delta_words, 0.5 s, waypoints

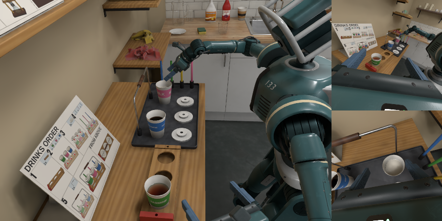R -18 634 1263, -71 70 12, 17 0 99, 100. L 75 498 383, -37 16 91, 92 0 38, 110. Base. Camera 827, -3 57 82, 100 5 0

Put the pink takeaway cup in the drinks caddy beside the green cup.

R left 10 down 39 away 20 cw 1 L right 0 B500500500
